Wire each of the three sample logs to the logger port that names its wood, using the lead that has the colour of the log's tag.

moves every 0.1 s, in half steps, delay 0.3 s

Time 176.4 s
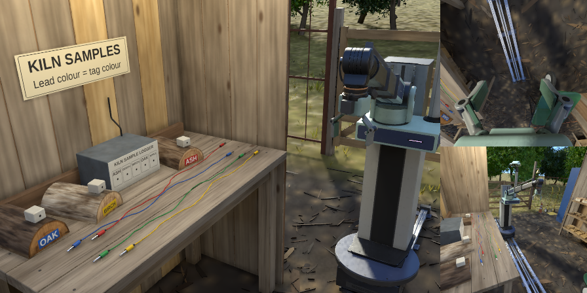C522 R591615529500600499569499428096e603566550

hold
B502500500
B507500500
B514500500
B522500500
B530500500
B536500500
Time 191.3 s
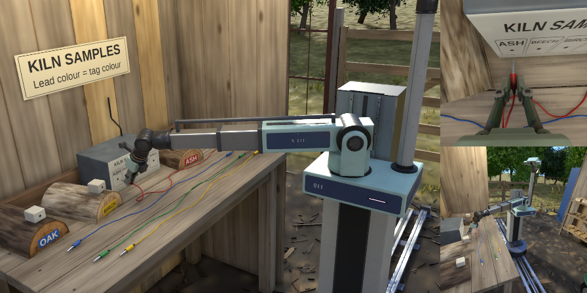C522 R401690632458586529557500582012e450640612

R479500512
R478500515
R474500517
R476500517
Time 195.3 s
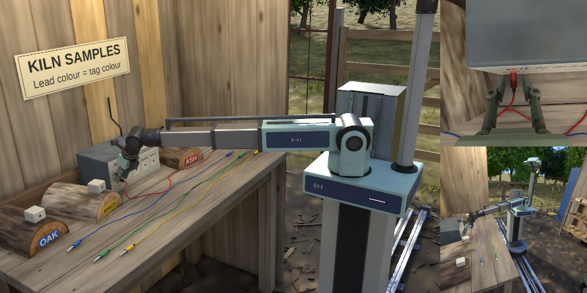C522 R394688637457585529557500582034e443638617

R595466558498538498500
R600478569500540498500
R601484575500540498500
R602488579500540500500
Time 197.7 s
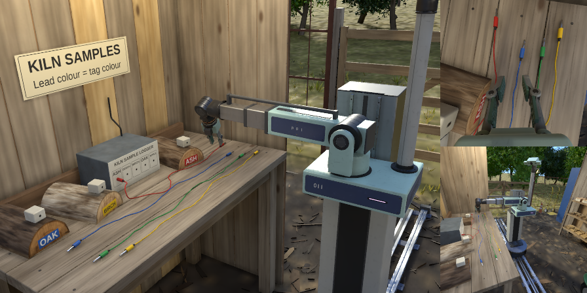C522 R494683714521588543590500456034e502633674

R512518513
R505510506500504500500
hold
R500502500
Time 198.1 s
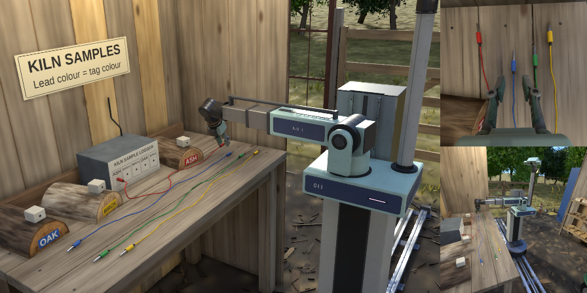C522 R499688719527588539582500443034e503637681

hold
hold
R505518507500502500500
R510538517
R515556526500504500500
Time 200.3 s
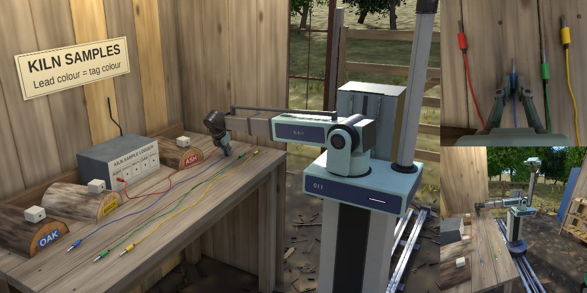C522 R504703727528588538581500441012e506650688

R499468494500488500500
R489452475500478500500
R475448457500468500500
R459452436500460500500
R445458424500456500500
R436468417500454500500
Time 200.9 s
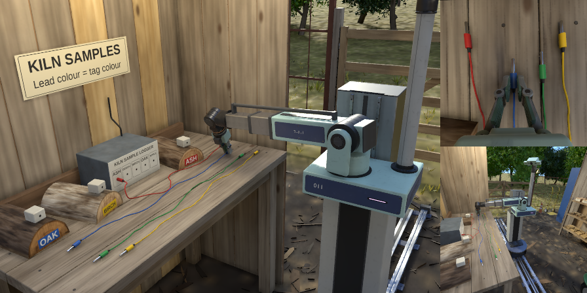C522 R503698724524588540586500449012e507644683

R432476415500454500500
R430482415500454502500
R428486416500454502500
R426488416500454500500
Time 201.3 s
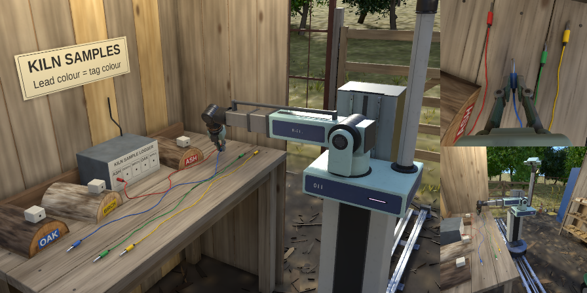C522 R493691711513588546596499474012e505639668

R426490416500454500500
R424494418500454500500
R424496418498454500500
R422498418498454500500
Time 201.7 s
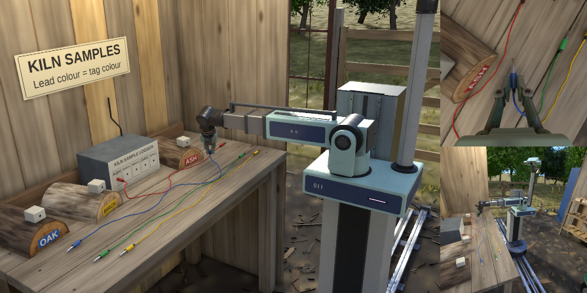C522 R480688696499588548600500502012e501637654

R421498420498454500500
R419500423500454502500
R417502425500454502500
R415506427500454502500
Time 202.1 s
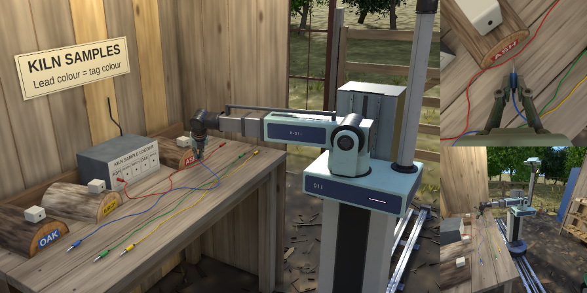C522 R466687681486588545595499530012e496636643

R412508432498454500500
R411510440498454500500
R412512454500456500500
R419512475500458500500
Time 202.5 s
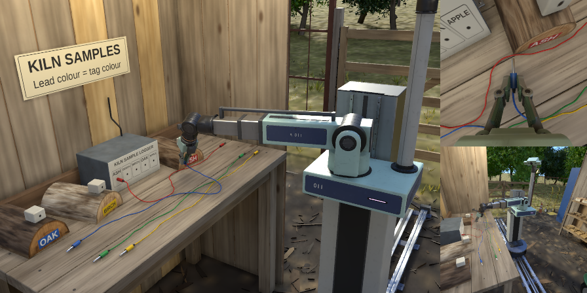C522 R451688668474588540583500556012e489637635

R427512496500464500500
R443508512498472500500
R458504519500480502500
R472500517
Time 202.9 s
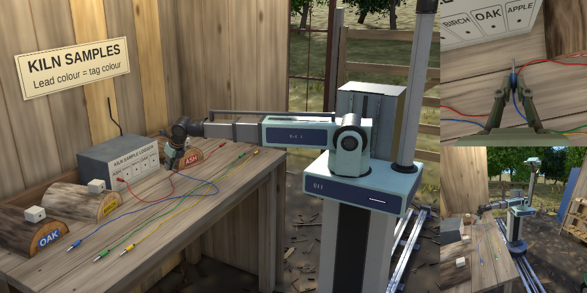C522 R436690660464588531565499576012e479639635

R481500512
R489498507500498500500
hold
hold
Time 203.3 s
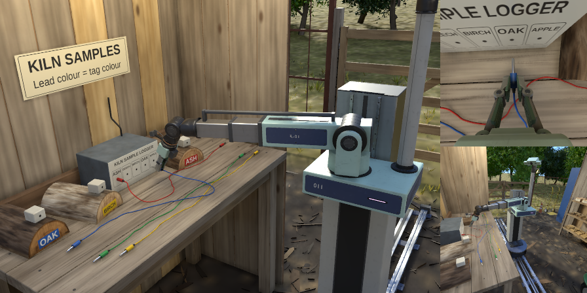C522 R429690663461588527556500583012e474639639

hold
R493500505
R483500512
R476500517
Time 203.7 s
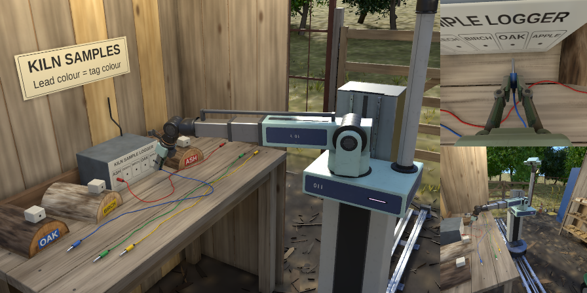C522 R428690664460588527556500583012e474639640

R476500517
R479500514
R481500512
R481500512
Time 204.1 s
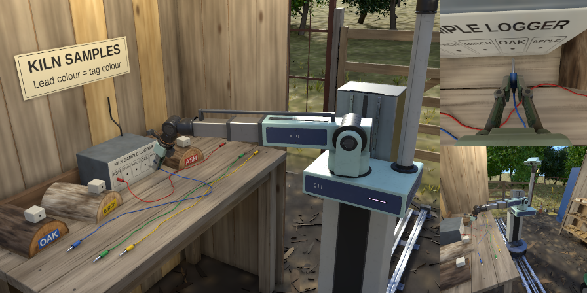C522 R425690666460588527556500583012e470639642

R479500512
R478500515
R476500517
R470500521
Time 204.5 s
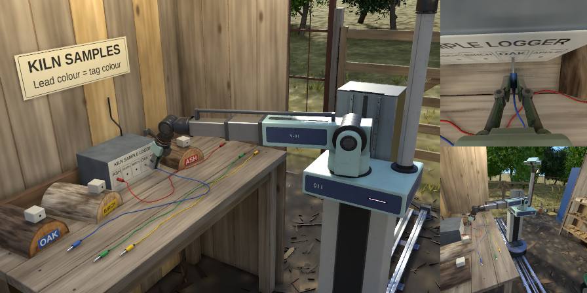C522 R421690668460588527556500583012e467639644

R464500524
R470500521
R472502519
R479502514
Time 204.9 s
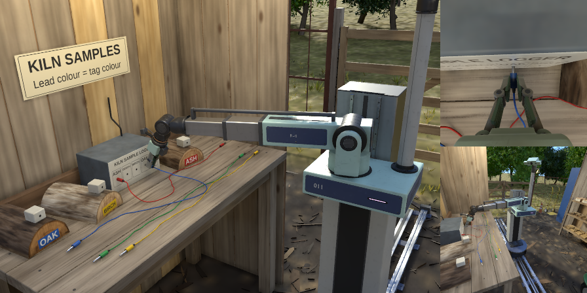C522 R418690671461588526556500583012e462639647

hold
hold
R481502512
hold
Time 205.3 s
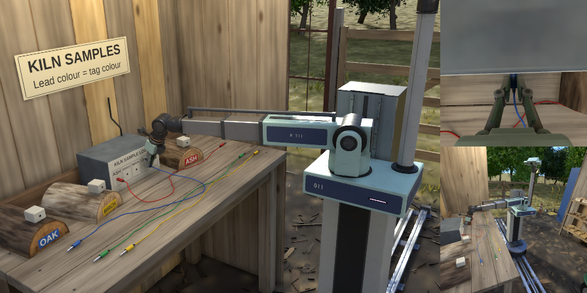C522 R416690672462589526556500583013e460639649

R481502512
R481502512
hold
hold
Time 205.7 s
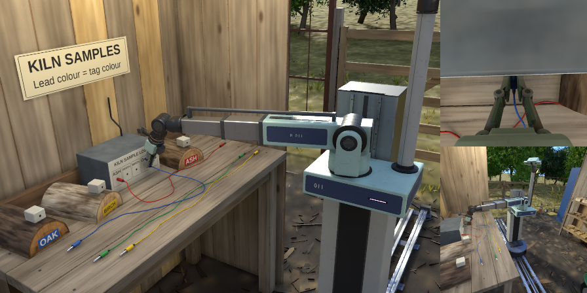C522 R415690672462589526556500583013e460639649

hold
R491500507
R496500502
R500500500
R502500498
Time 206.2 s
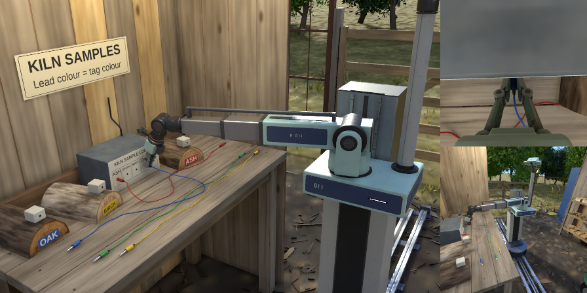C522 R415690673462589526556500583012e460639649

R504500498
hold
hold
R504500500500500500521
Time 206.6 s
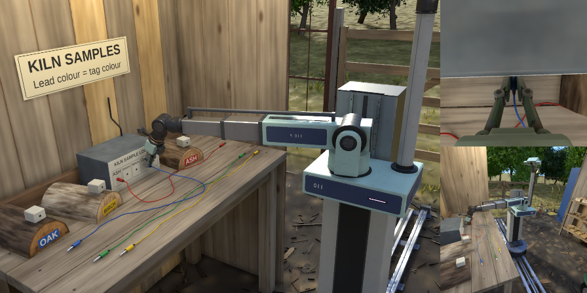C522 R415690673461588527556500583012e461639648

hold
hold
hold
hold
hold
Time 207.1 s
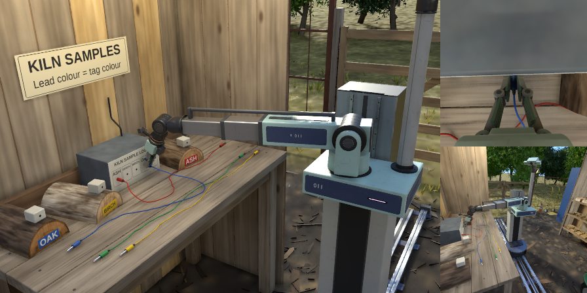C522 R415690672460588527556500583019e461639648

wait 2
R506486495
R515470492
R540456495500510500500
R565454505500522500500
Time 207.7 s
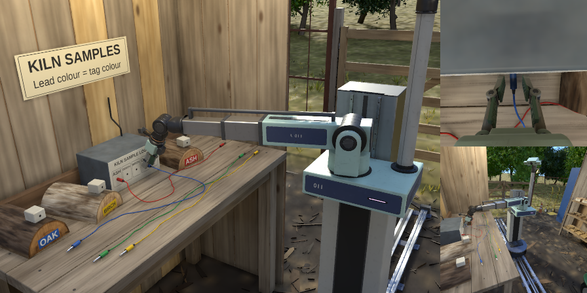C522 R416690672460588527556500583034e461639648

R591458520500534500500
R611466534498540500500
R620476543498542500500
R624482548500544500500
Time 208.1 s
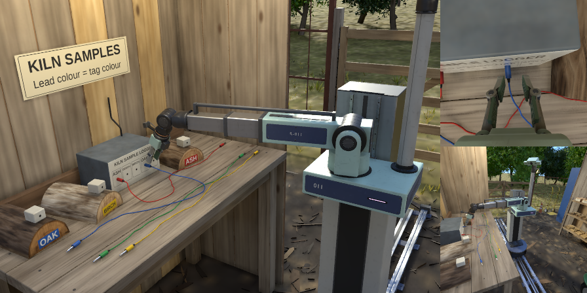C522 R426682673463588531565500576034e470632646

R624486550500544500500
R622490551500544498500
R623494553500544498500
R623496553500542498500
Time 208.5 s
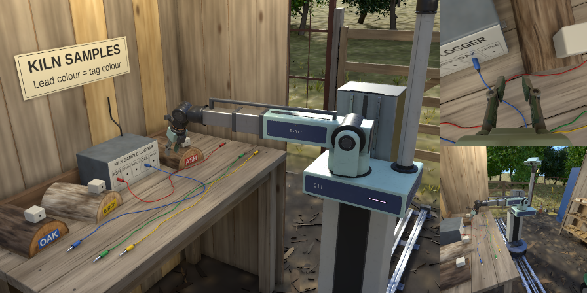C522 R447678681472588539582501557034e486629648

R623498555500542500500
R623498555500542500500
R621502555500544498500
R621504555500544498500
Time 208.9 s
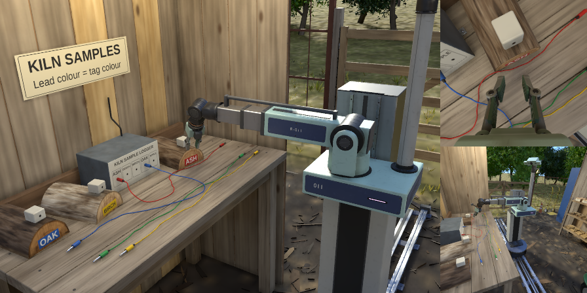C522 R469677690484588544594501533034e501628653

R621506557500544498500
R621506557500544498500
R621510557500542500500
R619512557500542500500
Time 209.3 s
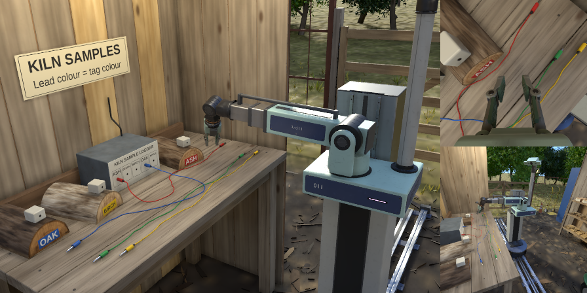C522 R491678700496589546600501507034e514628659

R619516559500542498500
R617518557500544498500
R607524554500544498500
R592526548500542500500
